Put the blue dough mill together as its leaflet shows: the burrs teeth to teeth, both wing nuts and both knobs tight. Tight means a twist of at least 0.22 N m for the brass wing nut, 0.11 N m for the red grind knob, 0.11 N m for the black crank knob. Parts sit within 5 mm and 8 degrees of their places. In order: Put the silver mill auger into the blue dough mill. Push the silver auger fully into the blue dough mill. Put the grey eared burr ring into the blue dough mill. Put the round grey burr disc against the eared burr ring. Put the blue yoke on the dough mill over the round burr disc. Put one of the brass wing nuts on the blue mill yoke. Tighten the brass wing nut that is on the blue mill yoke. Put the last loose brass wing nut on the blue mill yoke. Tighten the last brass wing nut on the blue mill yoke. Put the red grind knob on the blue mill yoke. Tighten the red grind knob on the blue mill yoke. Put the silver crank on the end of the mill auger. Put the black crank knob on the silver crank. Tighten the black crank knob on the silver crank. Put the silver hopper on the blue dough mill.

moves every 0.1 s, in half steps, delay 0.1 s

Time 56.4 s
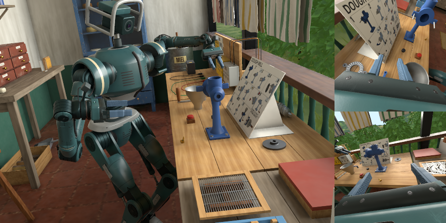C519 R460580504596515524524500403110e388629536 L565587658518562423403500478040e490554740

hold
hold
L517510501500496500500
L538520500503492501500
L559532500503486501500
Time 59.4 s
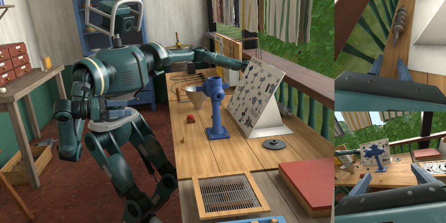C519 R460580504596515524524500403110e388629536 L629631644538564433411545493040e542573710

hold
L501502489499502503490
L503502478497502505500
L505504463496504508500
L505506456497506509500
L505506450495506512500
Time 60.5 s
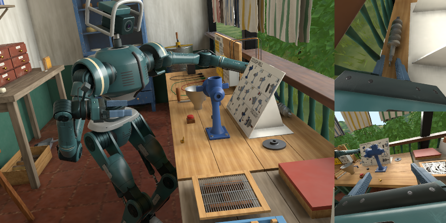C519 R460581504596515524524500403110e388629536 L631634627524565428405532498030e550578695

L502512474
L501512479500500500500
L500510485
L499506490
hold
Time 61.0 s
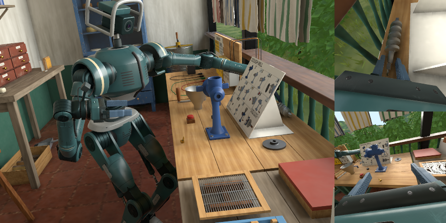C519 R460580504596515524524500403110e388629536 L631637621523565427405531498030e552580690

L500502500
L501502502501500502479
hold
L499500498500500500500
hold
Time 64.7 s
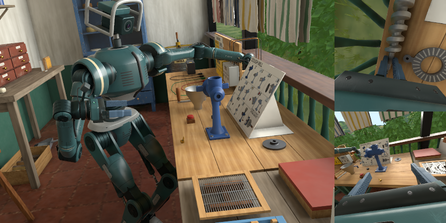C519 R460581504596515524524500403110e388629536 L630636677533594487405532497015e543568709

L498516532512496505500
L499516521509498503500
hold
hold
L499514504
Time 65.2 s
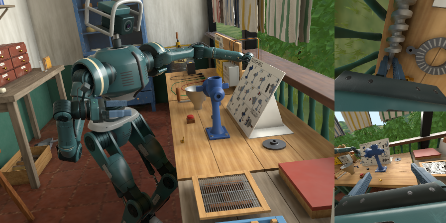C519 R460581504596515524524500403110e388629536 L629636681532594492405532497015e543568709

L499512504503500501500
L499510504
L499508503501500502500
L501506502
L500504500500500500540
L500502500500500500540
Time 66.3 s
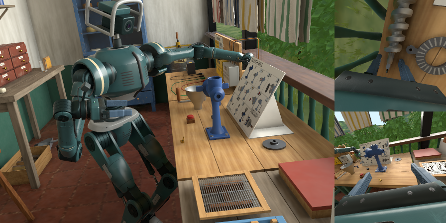C519 R460580504596515524524500403110e388629536 L629636681532594493405532497055e542568710

hold
hold
L500500494501500504500
L500500487505500509500
L502498480506498513500e523494467
L503498476509496514500
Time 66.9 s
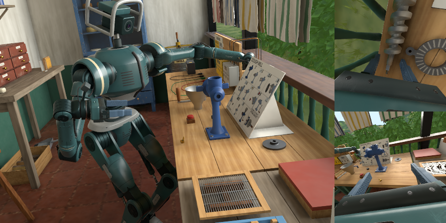C519 R460580504596515524524500403110e388629536 L629636679529596494404529498056e545568706

L503496472509498514500
L502500466508498512500
L500500462504498507500
L501500458
L501500458501500502500
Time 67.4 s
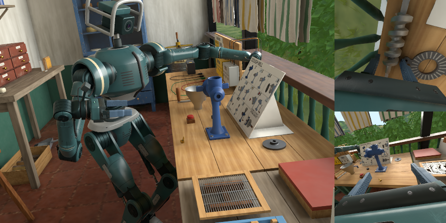C519 R460580504596515524524500403110e388629536 L630636672520598500402520497056e550568697

L500500456
L502504460
L501506464
L500510473
L500510479
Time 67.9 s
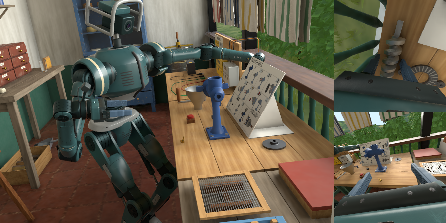C519 R460580504596515524524500403110e388629536 L630637661519598501402519497056e553568691

L500510485
L501508489
hold
hold
hold
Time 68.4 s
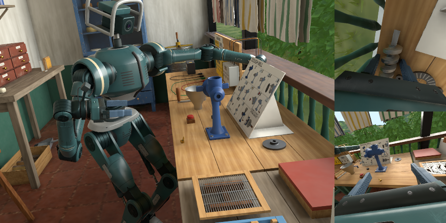C519 R460580504596515524524500403110e388629536 L630639658519598501402519497056e554569689

L500500500500500500475
hold
hold
L498502501
hold
hold
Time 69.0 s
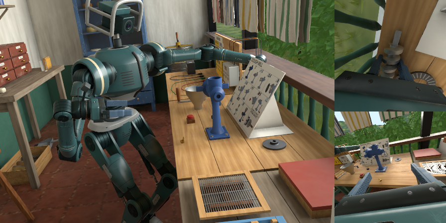C519 R460580504596515524524500403110e388629536 L631639658519598501402519497041e554569689

L498500501
L498494501
L497486503
L497478505
L496470508
L495468510
L495466510
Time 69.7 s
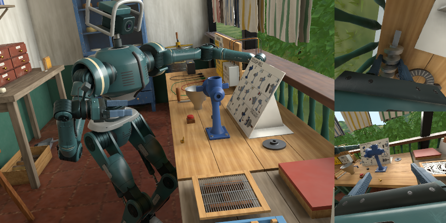C519 R461580504596515524524500403110e388629536 L630636659518598500402518497041e553568691

L494470508
L496480506
L499488503
hold
hold
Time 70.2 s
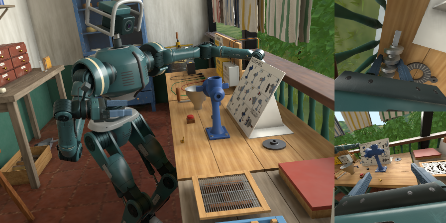C519 R461580504596515524524500403110e388629536 L629632661518598500402518497041e552566694

hold
hold
hold
L497494499
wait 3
L492490509502492499500
L486488515502484499500
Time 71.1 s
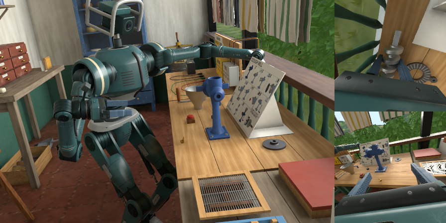C519 R461580504596515524524500403110e388629536 L629631661519598500402519497041e552566694

L481484525499476498500
L476482529500470500500
L471480534500466500500
L469480533500464500500
L466480532500462500500
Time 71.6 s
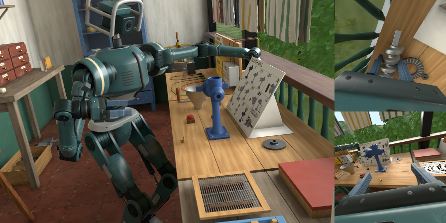C519 R461580504596515524524500403110e388629536 L624629667519598504405519475041e548565701

L462480527500462500500
L456478520500462500500
L453478517500462500500
L452478513500462500500
L452480513501464502500
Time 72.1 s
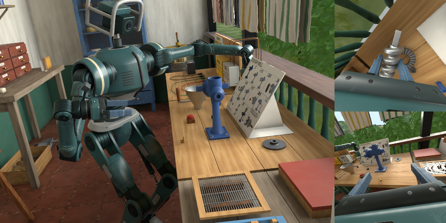C519 R461580504596515524524500403110e388629536 L613624674516598510421519442041e541564712

L449478512501464502500
L444474510501464502500
L440472504500464500500
L442472502500468500500
L452476501501474502500
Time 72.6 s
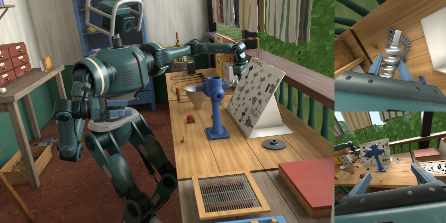C519 R461580504596515524524500403110e388629536 L600620676513598514442519421041e536564717

L464480499501480502500
L479486499
hold
hold
L499496498
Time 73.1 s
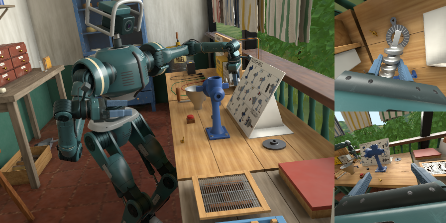C519 R461580504596515524524500403110e388629536 L592616676510598516454519413041e533564720

hold
hold
B498498503
B495492511
B490484523
B485476534
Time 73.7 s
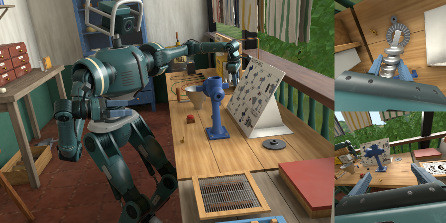C519 R461580504595515526526500403110e388629533 L590617678510598516455519412041e527564722

B480471543
B478467548
B478466549
B479467547
B482471542
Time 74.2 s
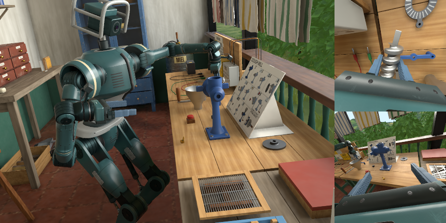C519 R462580503591515539540500408110e386629523 L564617694507598517468519407041e499564728

B485477534
L500496500501498502500 B490485523
hold
hold
hold
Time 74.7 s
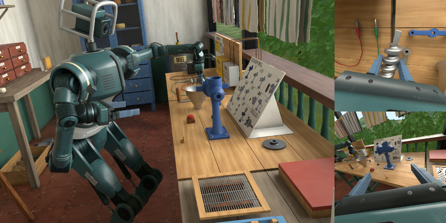C519 R463580503586515549549500413110e385629514 L544616704505598518479519404041e476564730

L499494498
hold
hold
hold
R500498500 L499492498
R499488498e500488500 L499482498e500486500
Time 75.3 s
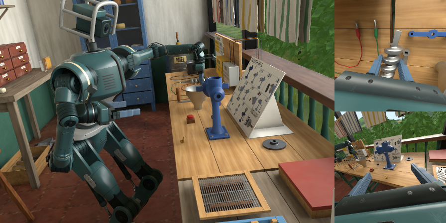C519 R463580503586515548549500413110e385629514 L545616703505598518479519404041e477564730

R497472499e500472500 L500466500e500470500
R497456499e499458498 L498450501e500458500
R498446501e502452493 L498440501e500456500
R500448500e502452493 L499442498e500456500
R500454500e499456498 L499450498e502456499
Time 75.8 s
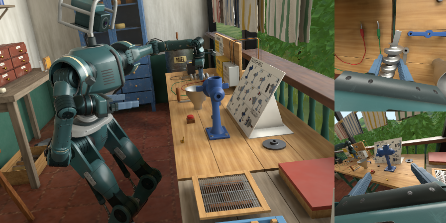C519 R463570503586515548549500413110e385619513 L545606703505598518479519404041e477555730

R499456498e500456500 L499452498e500456500
R497458499e501456502 L499452498e500456500
R497458499e501458502 L499450498e500456500
R500460500e499458503 L498454501e500458500
R500458500e500458500 L498452501e500456500
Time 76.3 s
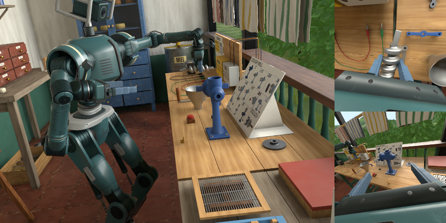C519 R463560503586515548549500413110e385610513 L545596703505598518479519404041e477546730

R499460498e499458503 L498456501e500456500
R497470499e499462509 L499462498e500456500
R497486499e497478509 L499478498
hold
R500500500
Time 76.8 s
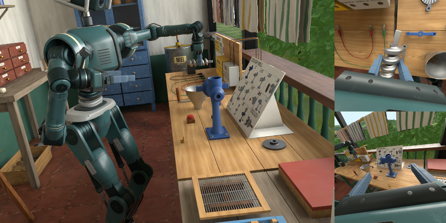C519 R463552503586515548549500413110e385600514 L545588703505598518479519404041e477535730

hold
hold
L498494488500492500500
L496496476500484500500
L496496461501476502500
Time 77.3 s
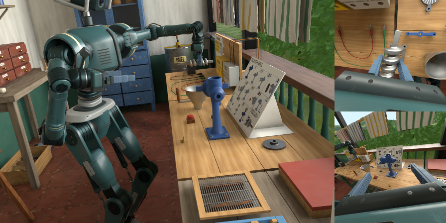C519 R463552503586515548549500413110e385600514 L545588703505598518481519404041e477535730

L495494451501470502500
L495494445500464500500
L494496443500462500500
L496498442500462500500
L496498442500462500500
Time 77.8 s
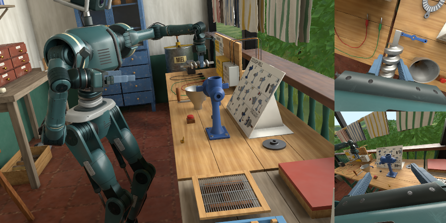C519 R463552503586515548549500413110e385600514 L544588691500598519508519402041e484535726

L494496443498462501500
L494496443498462501500
L496496440501462502500
L496496440501462502500
L496496440498462501500
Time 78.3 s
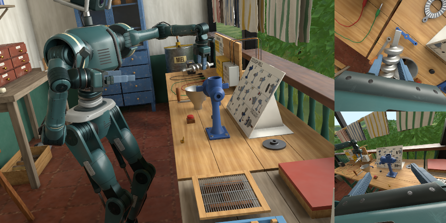C519 R463552503586515548549500413110e385600514 L543589676493598518541519411041e493534719

L494496443498460501500
L496496442500462500500
L496496442500462500500
L496496440500462500500
L496496442498462501500
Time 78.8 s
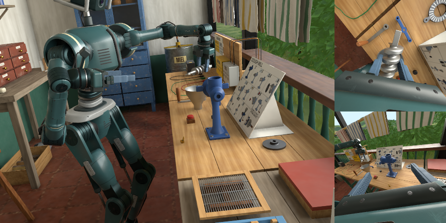C519 R463552503586515548549500413110e385600514 L542590659488598514572518433041e502535709

L496496440498462501500
L496498442498460501500
L496496440498462501500
L496496440498462501500
L496496440500462500500
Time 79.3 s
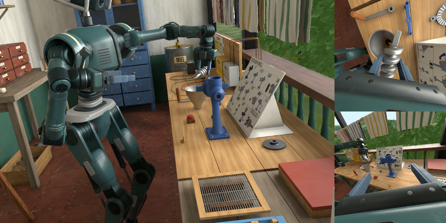C519 R463552503586515548549500413110e385600514 L542590646484598509589518459041e507535702

L497498440500462500500
L498500435497464499500
L499502431497466499500
L498504429498472501500
L500504427498478501500
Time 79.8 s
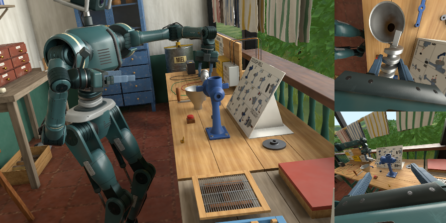C519 R463552503586515548549500413110e385600514 L541592628482598503598518493041e513537690

L501502430498484501500
L501500437500490500500
L501496445
L499496452
L500494462497500499500
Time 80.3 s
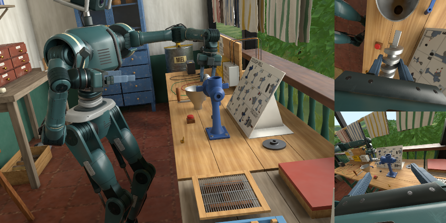C519 R463552503586515548549500413110e385600514 L541594611482598501598518503041e517537676

L500494473
L500494485
hold
hold
hold
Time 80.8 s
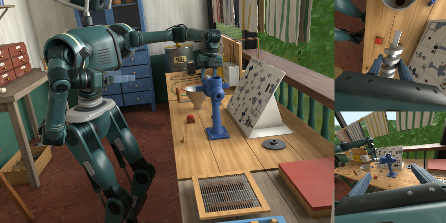C519 R463552503586515548549500413110e385600514 L541594606482598501598518503041e517537673

hold
hold
hold
L501494502
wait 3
L501494496
L500494494
L501494489500502500500
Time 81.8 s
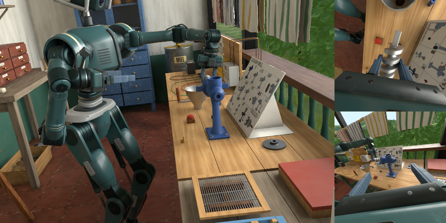C519 R463552503586515548549500413110e385600514 L542594606482598501598518503041e517537673

L500496485
L500496479499502498500
L499496477499502498500
L500494475
L500494475
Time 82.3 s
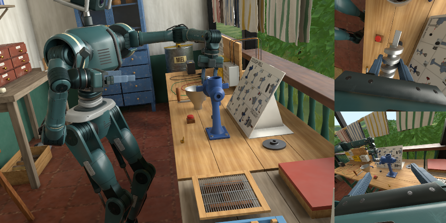C519 R463552503586515548549500413110e385600514 L542594602483599501599517502041e518537669

L498494475
L500494479498500501500
L500494481
L501494483
L500494485
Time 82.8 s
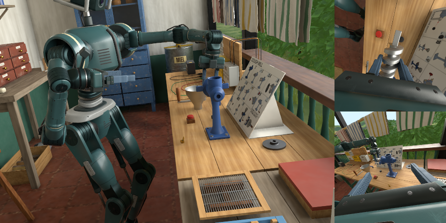C519 R463552503586515548549500413110e385600514 L542594596483598501598517502041e518538663

L499494492
L499494496
hold
hold
L499494492
L500494481
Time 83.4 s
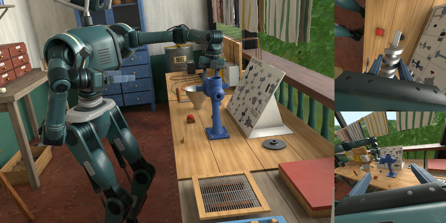C519 R463552503586515548549500413110e385600514 L542594594483598501598517502041e518538661

L499494471
L500494466
L499494465
L501494464
L500494468
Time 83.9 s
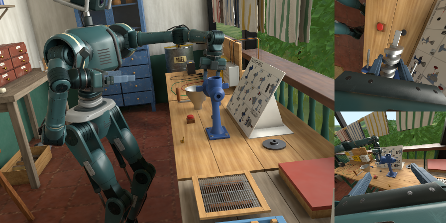C519 R463552503586515548549500413110e385600514 L542594586483598501598517502041e518537652

L500494475
L499494484
L501494489
hold
L499494498
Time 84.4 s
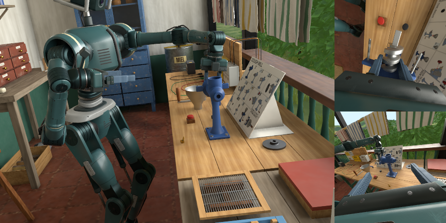C519 R463552503586515548549500413110e385600514 L542594581483598501598517502041e517537648

hold
hold
L500500500500500500515
L500500500500500500511
hold
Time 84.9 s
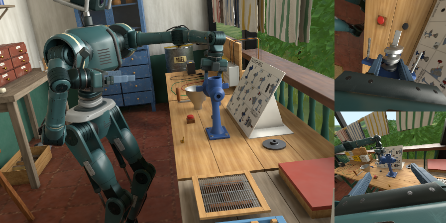C519 R463552503586515548549500413110e385600514 L542593581483599501599517502052e517537647

hold
L499502504
L500502513
L500502525
L499502542499500503500
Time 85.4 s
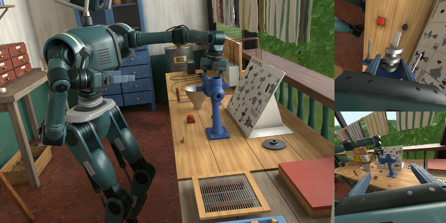C519 R463552503586515548549500413110e385600514 L542594584483599501599517502052e517537650

L501502554
L501502561499498503500
L500502559498498501469
Re502500499 L499502555e499494557
L499502551500500500460
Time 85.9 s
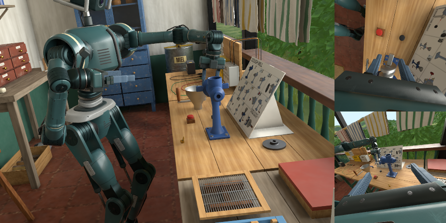C519 R463552503586515548549500413110e385600514 L542594598482598499598518502038e518538666

L500500538501500502462
L500500525
L500500506
L500500494
L499500484
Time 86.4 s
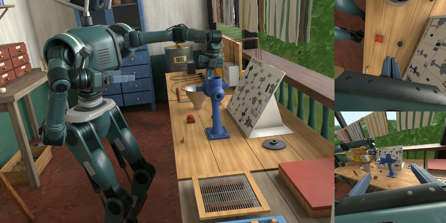C519 R463552503586515548549500413110e385600514 L542594603481598499598519502000e518537671

L500500481
L500500475
L501500470
L500500468
L500500468
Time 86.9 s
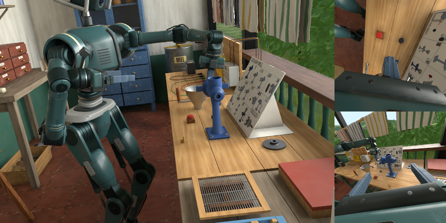C519 R463552503586515548549500413110e385600514 L542594598481598500598519502000e518537666

L500500466
L500500466
L500500466
L500500468
L500500475
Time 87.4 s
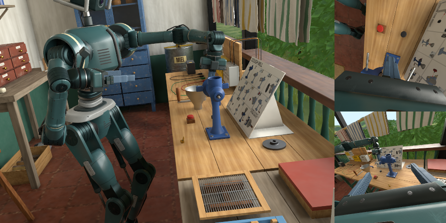C519 R463552503586515548549500413110e385600514 L542594589481598500598519502000e518537656

L500500481
L500500487
L499500492
L501500496
hold
hold
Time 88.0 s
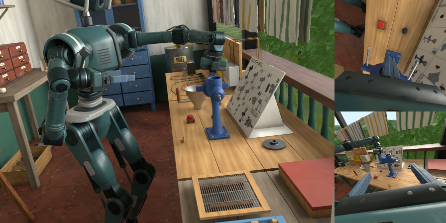C519 R463552503586515548549500413110e385600514 L542594586481598500598519502000e518537653

L499500504
L500498515498500501540
L500494532500500500540
L500490546500500500540
L499486555500500500540
